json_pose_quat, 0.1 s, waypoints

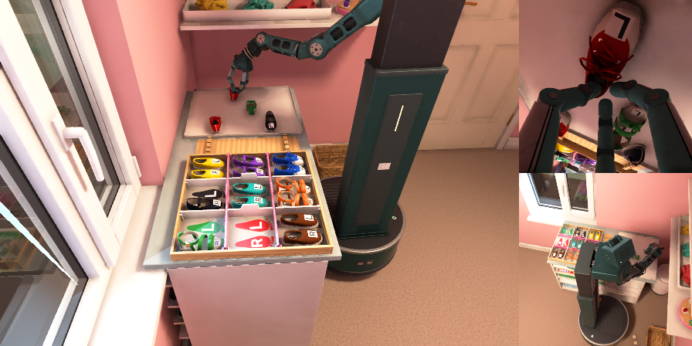R 321 539 56, -28 26 -92, -30 -94 -17, 14, tips 0 -16 153, 13 8 152, -13 8 152. Base. Camera -1111 568 758, 76 -7 -65, -9 -100 -1
{"arm": {"position": [0.321, 0.539, 0.056], "rotation": [0.110, -0.972, 0.136, 0.160], "gripper": 0.014, "thumb": [0.000, -0.016, 0.153], "index": [0.013, 0.008, 0.152], "middle": [-0.013, 0.008, 0.152]}, "base": [0.000, 0.000, 0.000]}

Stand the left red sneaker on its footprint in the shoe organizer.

{"arm": {"position": [0.321, 0.539, 0.043], "rotation": [0.111, -0.972, 0.136, 0.159], "gripper": 0.006, "thumb": [0.000, -0.011, 0.153], "index": [0.009, 0.006, 0.152], "middle": [-0.009, 0.006, 0.152]}}
